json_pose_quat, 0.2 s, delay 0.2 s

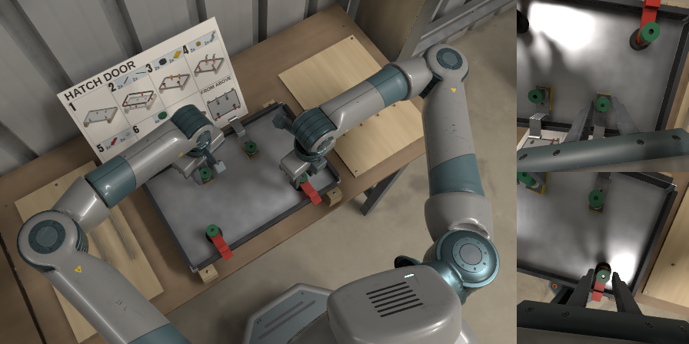R 433 -160 91, 0 1 -100, 15 -99 -1, 41. L 580 39 75, 0 0 -100, -28 96 0, 41. Base. Camera 139 155 1169, 31 -20 -93, -53 -85 0
{"right": {"position": [0.433, -0.160, 0.091], "rotation": [0.003, -0.997, -0.076, 0.000], "gripper": 0.041}, "left": {"position": [0.580, 0.039, 0.075], "rotation": [0.000, -0.141, 0.990, 0.001], "gripper": 0.041}, "base": [0.000, 0.000, 0.000]}

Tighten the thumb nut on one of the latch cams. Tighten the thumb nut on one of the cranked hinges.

{"right": {"position": [0.434, -0.161, 0.091], "rotation": [0.000, -0.834, -0.552, -0.004]}, "left": {"position": [0.579, 0.040, 0.076], "rotation": [0.003, -0.604, 0.797, 0.001]}}
